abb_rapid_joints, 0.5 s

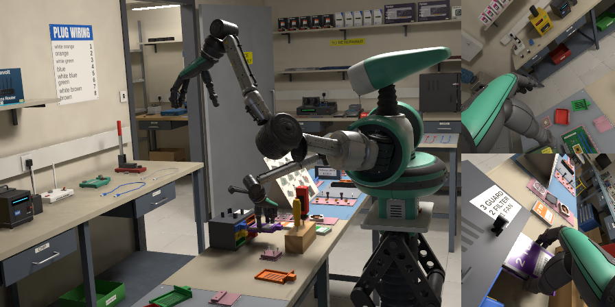R joints 68 29 -88 66 51 -102 134, 518 -270 71, -5 1 -100, -11 -99 0, 70, tips 15 4 125, 24 89 125, 6 89 125, -10 43 56, -22 42 51. L joints 105 48 -45 78 69 -113 19, 482 331 624, 0 0 -100, -100 1 0, 96, tips 15 12 123, 21 -106 124, 4 -106 125, -13 -107 122, -28 -104 102. Torso joints 406. Base. Camera -243 1771 763, 39 -90 -18, -92 -39 -6
T_ROB_R: MoveAbsJ [67.5,29.1,-87.7,65.8,51.0,-101.8,134.4], vmax, fine, tool0;
T_ROB_R: g_MoveTo 70.3;
T_ROB_R: Set_thumb [15.4,3.8,124.7];
T_ROB_R: Set_index [24.1,89.1,125.3];
T_ROB_R: Set_middle [6.2,89.3,124.9];
T_ROB_R: Set_ring [-9.9,42.6,56.0];
T_ROB_R: Set_little [-21.9,42.0,50.5];
T_ROB_L: MoveAbsJ [105.4,47.9,-45.0,77.8,68.6,-113.0,19.4], vmax, fine, tool0;
T_ROB_L: g_MoveTo 96.0;
T_ROB_L: Set_thumb [15.1,12.0,123.1];
T_ROB_L: Set_index [21.1,-105.7,124.2];
T_ROB_L: Set_middle [4.0,-106.2,125.3];
T_ROB_L: Set_ring [-12.5,-106.9,121.6];
T_ROB_L: Set_little [-28.1,-104.4,102.2];
Set_torso [405.9];
Set_base [0.0,0.0,0.0];

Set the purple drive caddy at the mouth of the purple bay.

T_ROB_R: MoveAbsJ [67.8,27.3,-87.6,62.0,50.3,-100.6,133.1], vmax, fine, tool0;
T_ROB_R: g_MoveTo 55.3;
T_ROB_R: Set_thumb [18.3,46.9,116.7];
T_ROB_R: Set_index [22.4,66.1,123.3];
T_ROB_R: Set_middle [6.1,68.1,121.0];
T_ROB_R: Set_ring [-10.4,42.0,56.7];
T_ROB_R: Set_little [-21.2,41.2,50.9];
T_ROB_L: MoveAbsJ [105.4,48.0,-45.0,77.9,68.6,-113.0,19.5], vmax, fine, tool0;
Set_base [0.0,0.1,0.0];
